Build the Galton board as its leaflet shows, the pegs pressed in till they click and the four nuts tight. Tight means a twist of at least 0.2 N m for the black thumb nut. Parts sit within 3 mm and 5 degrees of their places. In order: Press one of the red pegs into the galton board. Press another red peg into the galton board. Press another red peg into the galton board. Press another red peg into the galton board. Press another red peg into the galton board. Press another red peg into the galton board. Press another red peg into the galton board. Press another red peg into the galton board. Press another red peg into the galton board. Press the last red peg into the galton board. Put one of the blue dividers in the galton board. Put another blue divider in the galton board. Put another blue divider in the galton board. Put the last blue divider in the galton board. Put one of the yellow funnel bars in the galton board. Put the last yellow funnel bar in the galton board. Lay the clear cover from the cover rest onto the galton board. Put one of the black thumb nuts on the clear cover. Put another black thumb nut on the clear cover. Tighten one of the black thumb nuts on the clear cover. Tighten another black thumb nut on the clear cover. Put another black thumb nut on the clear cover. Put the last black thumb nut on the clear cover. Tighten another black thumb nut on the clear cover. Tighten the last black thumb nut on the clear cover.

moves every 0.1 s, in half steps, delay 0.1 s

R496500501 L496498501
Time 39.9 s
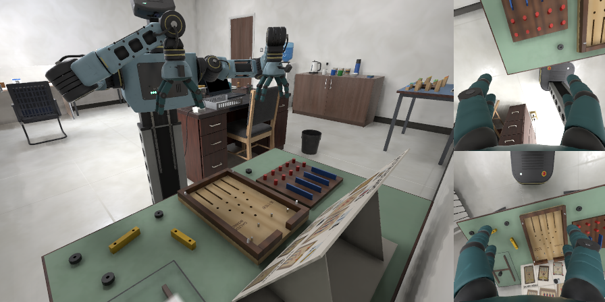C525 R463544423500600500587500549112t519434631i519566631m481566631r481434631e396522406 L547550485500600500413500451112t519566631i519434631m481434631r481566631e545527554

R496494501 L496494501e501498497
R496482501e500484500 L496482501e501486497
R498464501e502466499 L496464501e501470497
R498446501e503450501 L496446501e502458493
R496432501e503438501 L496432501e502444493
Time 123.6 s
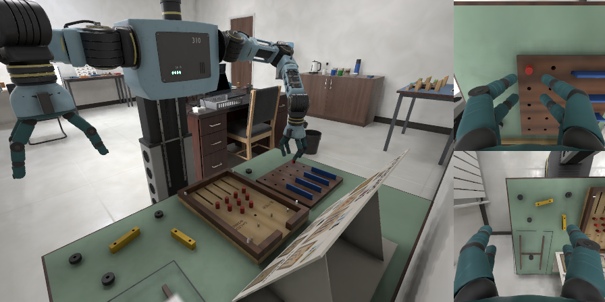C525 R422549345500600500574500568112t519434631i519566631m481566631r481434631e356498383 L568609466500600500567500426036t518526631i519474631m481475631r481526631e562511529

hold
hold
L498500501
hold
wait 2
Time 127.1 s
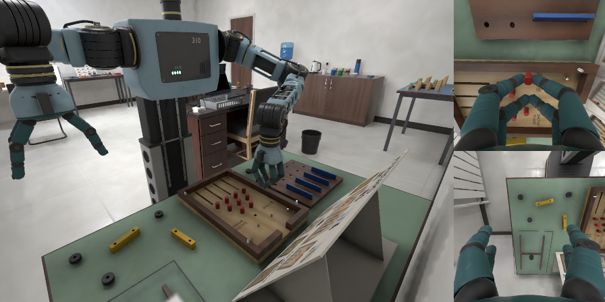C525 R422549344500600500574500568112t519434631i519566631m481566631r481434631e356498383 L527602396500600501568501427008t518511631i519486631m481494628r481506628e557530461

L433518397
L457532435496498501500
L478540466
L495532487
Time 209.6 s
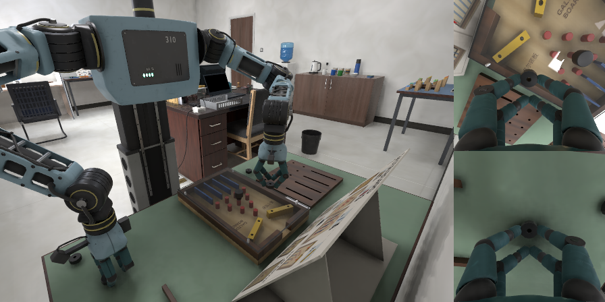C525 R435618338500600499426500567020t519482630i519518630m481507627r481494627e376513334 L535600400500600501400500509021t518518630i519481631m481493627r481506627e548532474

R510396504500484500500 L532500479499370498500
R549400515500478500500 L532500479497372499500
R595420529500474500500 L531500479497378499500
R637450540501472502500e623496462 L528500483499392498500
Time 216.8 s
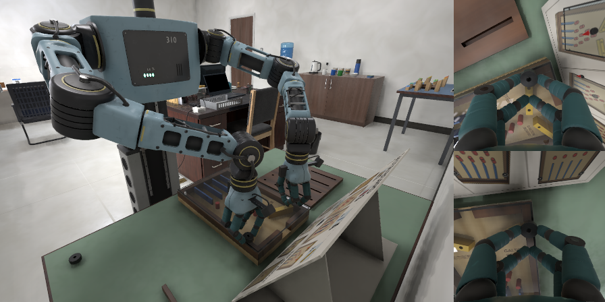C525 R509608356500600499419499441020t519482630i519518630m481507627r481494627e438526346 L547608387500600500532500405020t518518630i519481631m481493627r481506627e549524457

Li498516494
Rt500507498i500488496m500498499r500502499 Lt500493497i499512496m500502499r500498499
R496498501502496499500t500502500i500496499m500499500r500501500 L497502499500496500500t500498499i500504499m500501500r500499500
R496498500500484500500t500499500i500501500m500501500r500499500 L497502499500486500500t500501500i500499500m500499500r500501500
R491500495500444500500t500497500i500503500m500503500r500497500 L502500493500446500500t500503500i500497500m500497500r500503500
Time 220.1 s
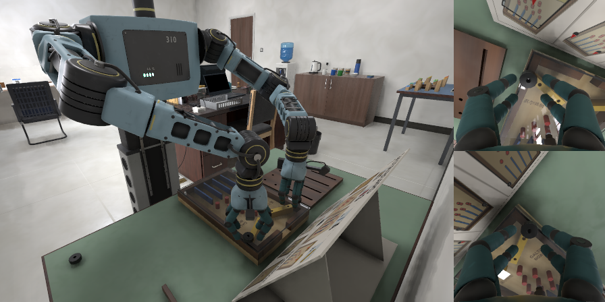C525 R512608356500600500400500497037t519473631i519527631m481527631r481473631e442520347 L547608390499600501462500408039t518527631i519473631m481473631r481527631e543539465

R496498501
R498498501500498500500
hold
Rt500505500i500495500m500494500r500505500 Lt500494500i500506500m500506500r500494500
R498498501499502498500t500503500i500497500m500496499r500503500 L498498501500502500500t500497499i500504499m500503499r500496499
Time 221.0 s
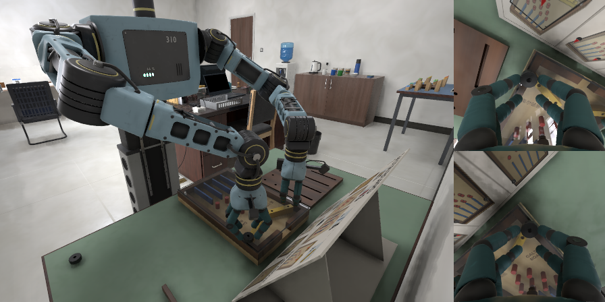C525 R512608356500600499400500496023t519480630i519520630m481517630r481482630e442520347 L547608390500600500463500407023t518519630i519480630m481482629r481517630e543539465

R512500497500594500500t500504501m500499501 L507498512500594500500
R517500493500628500500t500507497i500488496m500489496r500511496e516508517 L512500515500628500500t500491497i500514495m500512496r500488495
R517500489499642498500t500514494i500475490m500478490r500521490e516508517 L515498516500642500500t500481492i500528488m500523489r500476488
R513498484499648498500t500517492i500472488m500476488r500523488e517504515 L518498512498648501500t500477490i500533484m500528485r500472484
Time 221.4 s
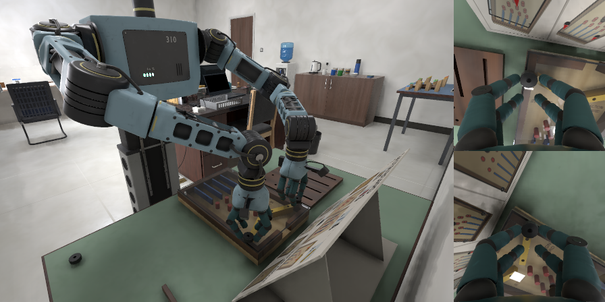C525 R514608356500600500410500543021t519482631i519520631m481513630r481487629e444521349 L549608392500600500424500435022t518519631i519481630m481487629r481512629e545537467

R512498480499650498500t500513494i500477490m500486493r500513493 L520498507498650501500t500482492i500529486m500518490r500482490
R506498478499652498500t500513495i500477491m500490496r500509496 L520496503500650500500t500483494i500527488m500513494r500487494
R504498477499652498500t500512496i500479492m500492497r500508497 L521496498500650500500t500485495i500525489m500511495r500489495e510478487
R497498477499652498500t500511496i500480492m500493497r500507497 L519496494500650500500i500523490m500510495r500491495e508478482
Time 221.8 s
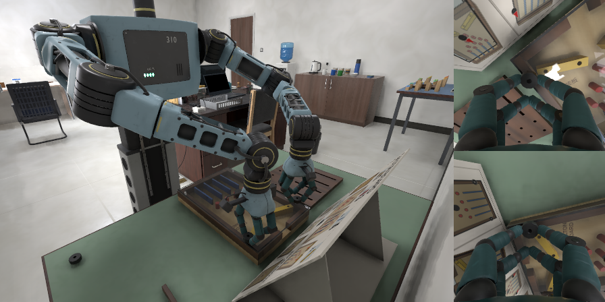C525 R516608353500600499470500595020t519483630i519519631m481505627r481494626e445522351 L552608393500600500401500511020t518517630i519482630m481494627r481505626e547534467

R493498477499650498500t500511497i500481493m500494497r500506498 L517498489500652500500t500486495i500522491m500508496r500492496e505480481
R487498477499650498500t500510497i500482494m500495498r500505498 L516498485498652501500t500488496i500520492m500507497r500494497e503484475
R483498479499650498500t500509497i500483494m500496498r500504498 L512498482498652501500t500489496i500518493m500505498r500495498e502486471
R480498482501652497500i500484495m500497499r500503499 L507498480500650500500t500490497i500517494m500504498r500496498
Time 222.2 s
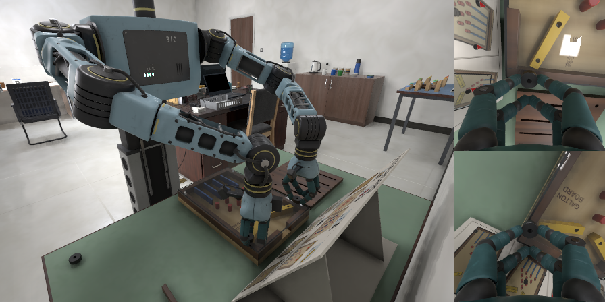C525 R516608349500600499550501587020t519483631i519519631m481506627r481493627e444523350 L555608391500600500441500581020t519518630i519482631m481493627r481505627e548531464

R477498485501652497500t500508497i500486495m500498499r500502499e483498483 L504498477500650500500i500516494m500503498r500497499
R475498491502652499500t500507498i500487496m500499500r500501500e481496484 L497498477500650500500t500491497m500503499
R473498496500652500500e483498485 L493498477500652500500i500515495m500502499r500498499
R473500502500652500500t500506498i500488496m500499500r500501500e481500486 L489498478498652501500
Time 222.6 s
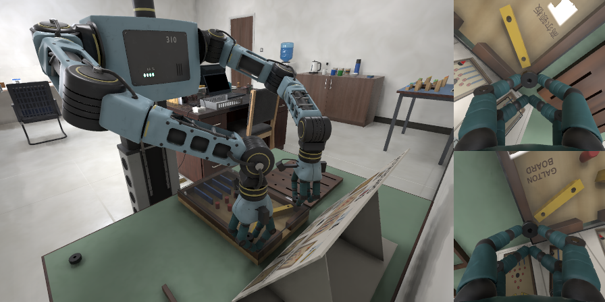C525 R512608347500600500598500522021t519483631i519519631m481506628r481493628e441522347 L556608388499600500519500598020t519518631i519481631m481493627r481506627e547529459

R474500506500650500500m500500499r500501500e482502488 L486498480497652499500t500492497r500499499
R476500510501650497500t500506498i500489497r500499500e484502487 L481496484497650499500i500514495m500502499
R478500515501650497500m500501500 L478498487499650498500
R481498518501652497500 L475498491500650500500i500515495
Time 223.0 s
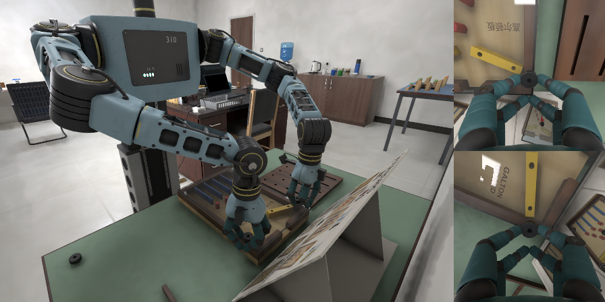C525 R509608348500600499582499443021t519482631i519519631m481507627r481492628e438522344 L554608385500600500585501553021t519518630i519481631m481492627r481506627e547528457

R485498521502652499500t500507498i500488496m500499500r500502499 L474498495500652500500t500491498m500503499r500497499
R490498523502652499500t500508498m500498499e498510501 L475498501500652500500t500491497i501516494
R494500524500652500500e500508504 L474498506500652500500
R501500523500652500500e506508509 L477498511500650500500
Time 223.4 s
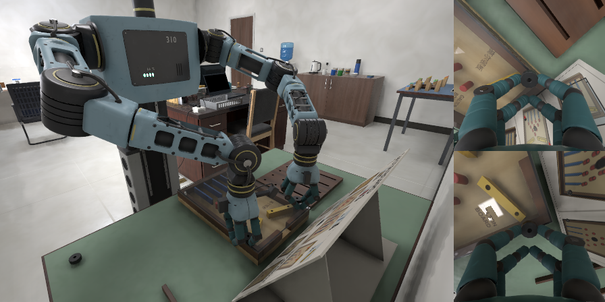C525 R507608351500600500514500401021t519482631i519519631m481507628r481492628e436524344 L551609384500600500596500473021t519518631i519481631m481493627r481506627e547527456

R505500524500652500500t500507498m500499500e509510512 L480498514500650500500i501515495m500502499r500498499
R509500522501652497500i500489496r500501500e511512513 L483498517500650500500t499492497i501514495
R512500519499644498500m500500501 L486498519500644500500i501514495m500501499r500499499
R509500512499606498500t500506498r500500501 L491498514500606500500t499493498i501514495r500499500
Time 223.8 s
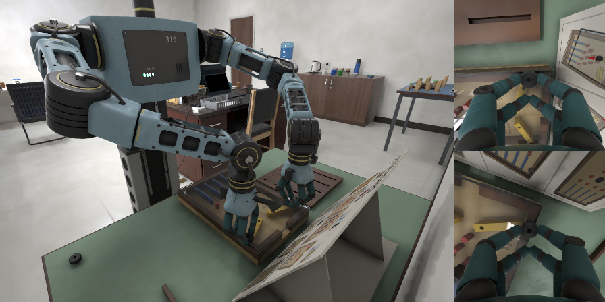C525 R508608355500600500436500423021t518482631i519519631m481507628r481492628e437525345 L548609386500600500546500411021t519518630i519481631m481493628r481506627e548525458

R505498507i500490497 Li501514495
Rm500501500r500499500 Lt500492498i501515495
R498498501500508500500t500504499i500492498m500502501r500498501
Rt500503499i500495498m500505501r500495501
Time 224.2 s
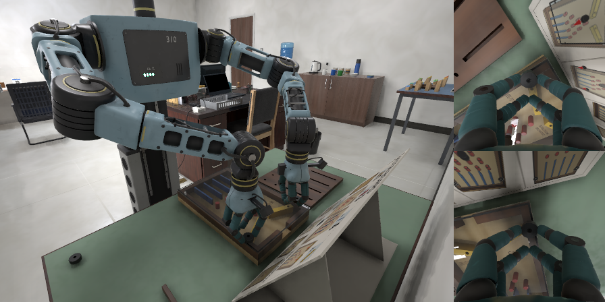C525 R509608356500600499413500450021t518482631i519519631m481508628r481492628e438526346 L547609388500600500512500401021t518517631i519481631m481492627r481506627e549524459

Rm500504501r500496501
Rt500502500i500496499m500502501r500498501 Lt500495499i501511497m500501500
R496500500500496500500t500501500i500498500m500499500r500501500 L496498500500496500500t500498500i500504499m500501500r500499500
R496500500500486500500t500499500i500501500 L497498499500486500500t500501500i500499500m500499500r500501500
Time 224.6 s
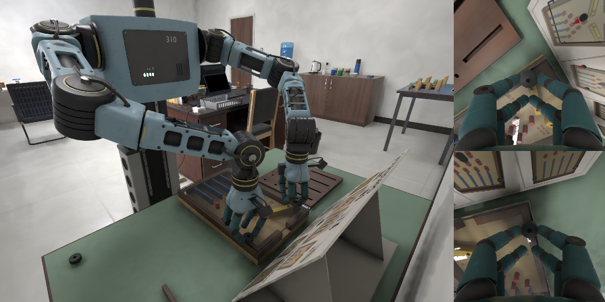C525 R509608356500600499413500451022t518481631i519520631m481511630r481488630e438526346 L547608388500600500512500401021t519518631i519480631m481492627r481506628e549524459

R490500496500448500500t500497500i500503500m500501499r500499499 L500498494500448500500t500503500i500497500m500497500r500503500e498500490
R485500489500406500500t500495500i500505500m500504500r500496500 L504498488500406500500t500505499i500495499m500495500r500506500
R483498483500372500500t500491500i500509500m500514501r500487501e493488488 L509498484500374500500t500510499i500491499m500486502r500516502
R486498480500356500500t500494500i500505500m500514502r500487502e494486490 L510498483500358500500t500508500i500493500m500486503r500516503
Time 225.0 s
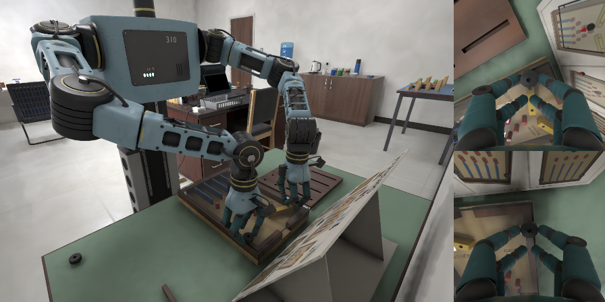C525 R508608355500600499432499427029t518477631i519523631m481512629r481487629e437525345 L548608386500600500541500409029t519522631i519477631m481489628r481510628e548525457

R490498480501352502500t500497500m500512502r500489502e498486494 L516500485500352500500t500504500i500497500m500487503r500514503
R494498479501350502500m500507501r500493501e501490497 L519498488499350498500
R499498477501350502500e507492502 L521500494500350500500t500499500i500501500m500495501
R504498477500348500500e510494503 L521498498500350500500r500503500
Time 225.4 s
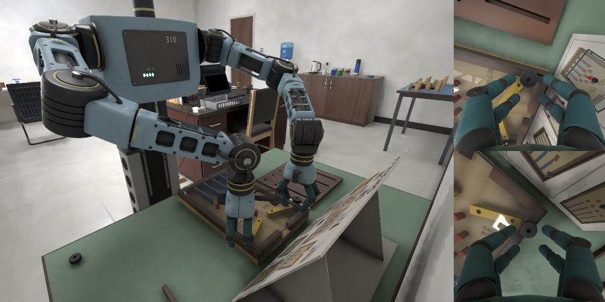C525 R507608351500600500506500400038t518473631i519527631m481525631r481475631e436523344 L550608384500600500594500466040t519527631i519472631m481475631r481525631e547526456

R509498479500348500500e514494507 L521498505500348500500i500501500
R512498482498348501500m500501500e517496510 L521498509502348499500r500501500
R516498487498348501500e521498515 L519500514502348499500
R518498491498348501500e522500517 L516500517502350499500
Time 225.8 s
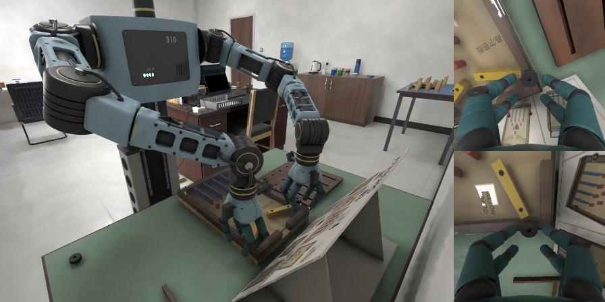C525 R509608348500600500578500437038t518473631i519527631m481527631r481473631e438522345 L554608384500600500589500547038t519527631i519472631m481473631r481527631e547528457

R519498494500348500500e527504519 L513498521500350500500
R521498498500348500500e525500520 L507498523500350500500
R521498505500350500500 L503498525500350500500
R521498509498350501500 L499498524500350500500
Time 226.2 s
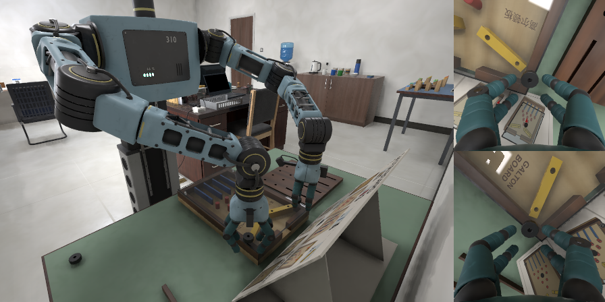C525 R512608347500600500599500515038t518473631i519527631m481527631r481473631e442522347 L556608387499600500526500597038t519527631i519473631m481473631r481527631e547529460

R519498514498350501500 L493500524500348500500
R516500517498348501500 L490500523502348499500e500510522
R510500520500348500500 L485498521502348499500e499510520
R506498521500348500500 L481498518502350499500e498510516
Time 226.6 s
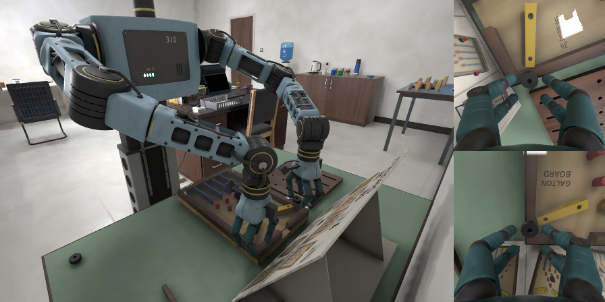C525 R515608349500600499556500583038t518473631i519527631m481527631r481473631e445523350 L555609391500600500447500585038t519527631i519473631m481473631r481527631e548531464

R501498523500348500500 L477498513500350500500e495514515
R497498525498348501500 L474498510500350500500e494518511
R493498524498348501500 L474498504500348500500e491520506
R487498522498350501500 L474500500502348499500e489520500
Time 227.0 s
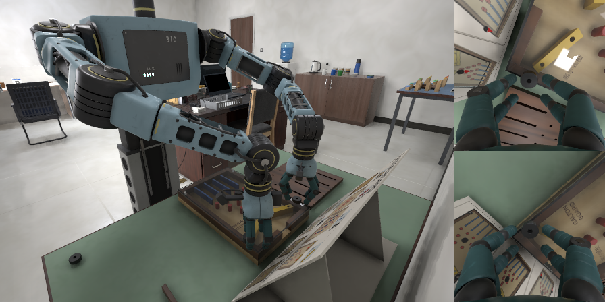C525 R516608352500600499477501597038t518473631i519527631m481527631r481473631e445522350 L552608393500600500402500518038t519527631i519473631m481473631r481527631e547533467

R484498519500350500500 L476498493500348500500
R481500516501350502500e490494491 L477498490502350499500
R477500513501348502500e491490488 L479498485500350500500
R476500510501356502500e491490488 L483498483500356500500
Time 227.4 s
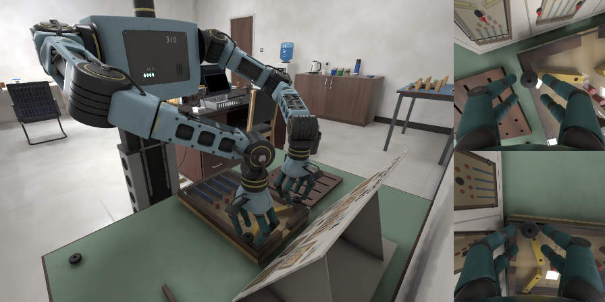C525 R514608355500600499413501549038t518473631i519527631m481527631r481473631e444521349 L549608392499600500420499440038t519527631i519473631m481473631r481527631e545537466

R480498504500394500500 L489500487500394500500
hold
hold
hold
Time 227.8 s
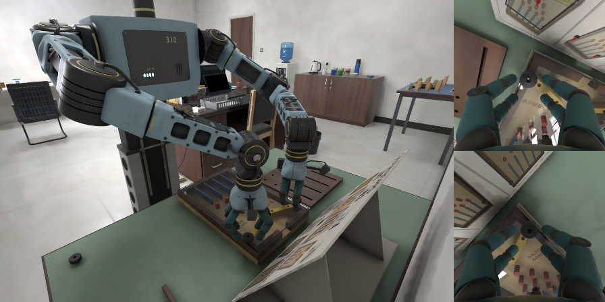C525 R512608356500600500400500495038t518473631i519527631m481527631r481473631e442520347 L547608390499600500463499407038t519527631i519473631m481473631r481527631e543539465

R498498501500498500500
hold
hold
R498500501500502500500t500507500i500494500m500494500r500506500 L496498501501502497500t500495500i500506500m500506500r500494500
R499500503500504500500t500503499i500496499m500496499r500504499 L497498503501504497500t500498500i500503500m500503500r500497500
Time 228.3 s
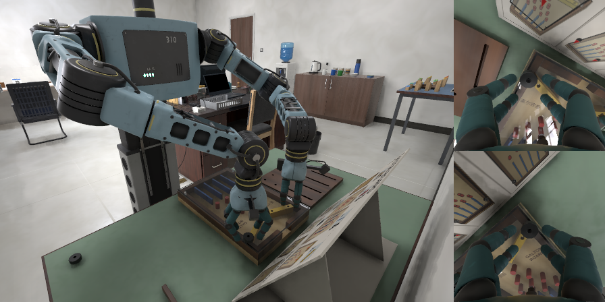C525 R512608356500600500400500494038t518473631i519527631m481527631r481473631e442520347 L547608390499600500465499406038t519527631i519473631m481473631r481527631e543539465

R499498503500506500500t500511497i500483496m500484496r500516496 L497498503501506497500t500491498i500515496m500515496r500485496
R501498502500514500500t500506500i500495500m500495500r500505500 L500498504500514500500t500496500i500505500m500505500r500495500
R506498500500552500500t500504501i500496501m500497501r500503501 L503498507500550500500i500504501
R512498497500594500500t500498501i500500501m500501502 L507498512500592500500t500503501i500497501m500501502r500499502
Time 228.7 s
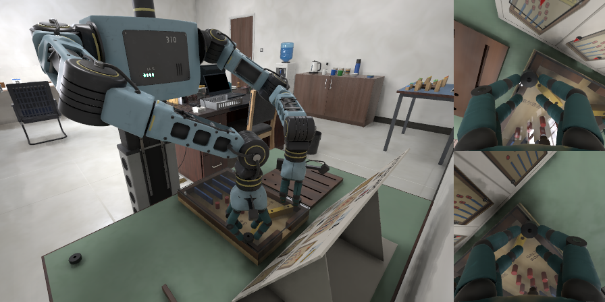C525 R512608356500600500400500499022t518481631i519520631m481517630r481483630e443520347 L547608390500600500460500408025t519520630i519480630m481483630r481517630e543539466

R517500493500628500500t500507497i500485495m500488496r500512496e514508518 L512500515500626500500t500495499i500510497m500508498r500492498
R517500489499642498500t500516492i500473487m500476488r500524488e516506517 L515500516500642500500t500485494i500524489m500522490r500478490
R516498485499648498500t500518492i500472486m500475487r500525487e515506516 L518498512500648500500t500476489i500536481m500532481r500468481
R512498482499650498500m500484492r500517492e512506515 L520498507500650500500t500481491i500531484m500524486r500476486
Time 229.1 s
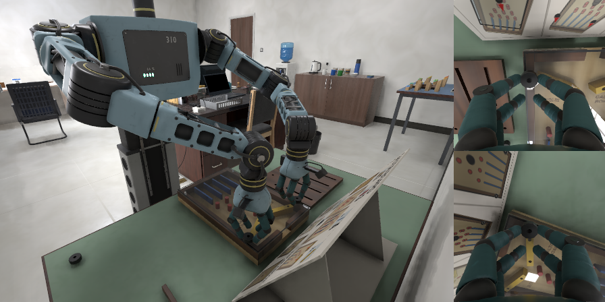C525 R515608355500600500420500561020t518482630i519518631m481506626r481494626e445522350 L549609393500600500413500452020t519518630i519482630m481493627r481507627e546536467

R509498479499652498500t500515495i500475489m500489495r500511495e509506512 L520496503500652500500t500482493i500529486m500516491r500484491
R504498477499652498500t500514495e506506509 L521496498500652500500t500484494i500528487m500514493r500486493
R499498477499650498500i500477490m500490496r500509496e501504504 L521496494500652500500i500526488r500487493
R495498476499650498500t500513496i500478491m500492496r500508496e497504499 L519496488500650500500t500486495i500526489m500513494r500488494
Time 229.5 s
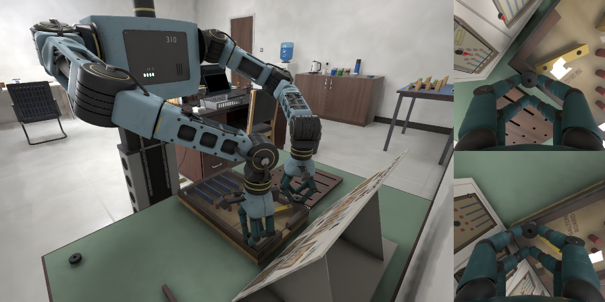C525 R516608352500600500491500600019t518483630i519518631m481506627r481495626e446522351 L553609393500600500405500532019t519517629i519482630m481495626r481505626e547532466

R489498477499650498500t500512496i500479492m500493497r500507497e493502494 L516496485500650500500i500524490m500511495r500489495
R485498478499652498500t500511496i500480492m500494497r500506497e490502491 L512498482500650500500t500487495i500523490m500510495r500490495
R480498482500652500500t500511497i500482493m500495498r500505498e485500489 L506498478500652500500t500488496i500521491m500509496r500491496
R477498485500652500500t500510497i500483493m500496498r500504498e484500487 L502498478500652500500t500489496i500520492m500507496r500493496
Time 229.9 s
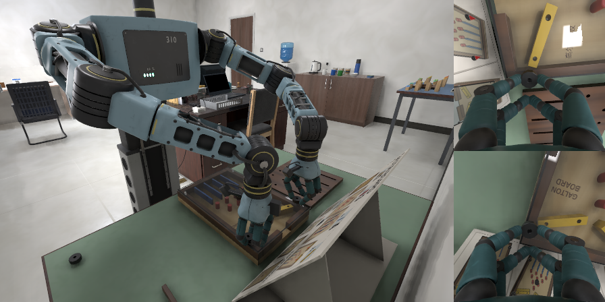C525 R515608348500600499567500574020t518482630i519518631m481506627r481494627e444522349 L556609391500600500458500591019t519517630i519482631m481495627r481506627e548530463

R475498491500650500500t500509497i500483494e479500485 L497498477502652499500i500519493m500507497r500493497
R473498496499650498500i500484494m500497499r500503499e480500482 L493498477502650499500t499490497i500518493m500506497r500494497
R472498500499650498500t500508497i500485495m500498499r500502499e478502483 L487498479500650500500
R472498505499652498500i500486495e478502483 L484498481500650500500i500517493m500505497
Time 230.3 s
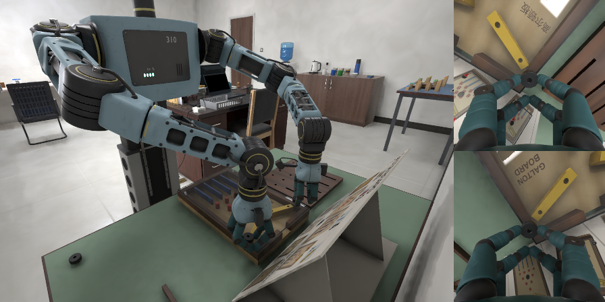C525 R512608347500600499600500501020t518482631i519518631m481506627r481494627e441522346 L556609387500600500539500592020t519518630i519482631m481494627r481506627e547529458

R474498510502652499500m500499499r500502499e480504487 L481498484500652500500t500490497m500505498r500495498
R477498513502652499500m500498499e483504490 L478498489500652500500t500491497i500516494m500504498r500496498
R481498518502652499500i500485495e486504493 L476498493500652500500
R485498521499652498500m500497499r500503499e490506496 L475498497500650500500i500515494
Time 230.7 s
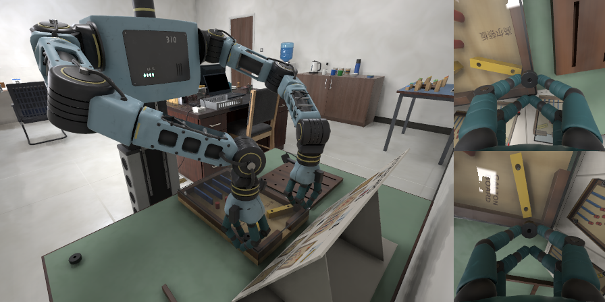C525 R508608348500600500569500427020t518482630i519518631m481507627r481493627e437523344 L553609384500600500594500534020t518518630i519482631m481494627r481506627e547527456

R490498523499652498500t500509497i500484494e496508500 L475498501500650500500m500504498
R494498524499650498500e499510503 L476498505500650500500
R500498526501650497500e502510506 L477498511500650500500
R503498525501650497500i500485494e506514509 L480498514500650500500
